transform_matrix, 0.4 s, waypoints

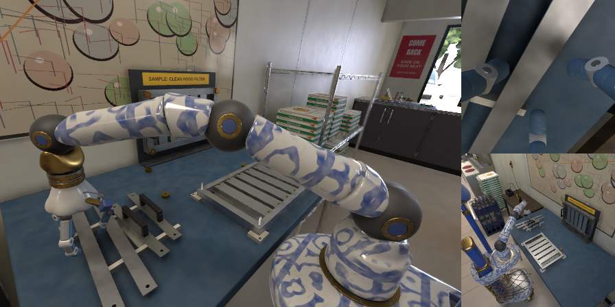R 560 389 908, 0 1 -100, 9 100 1, 58, tips 0 -37 147, 32 18 147, -32 18 147. Base. Camera 73 455 1301, 59 -70 -39, -74 -66 7
matrix: -0.996 0.092 -0.003 0.560 0.092 0.996 0.011 0.389 0.004 0.011 -1.000 0.908; gripper: 0.058; thumb: 0.000 -0.037 0.147; index: 0.032 0.018 0.147; middle: -0.032 0.018 0.147
base: 0.000 0.000 0.000

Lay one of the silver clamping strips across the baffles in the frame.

matrix: -0.996 0.087 0.000 0.567 0.087 0.996 0.010 0.388 0.001 0.010 -1.000 0.887; thumb: 0.000 -0.036 0.147; index: 0.031 0.017 0.147; middle: -0.031 0.018 0.147
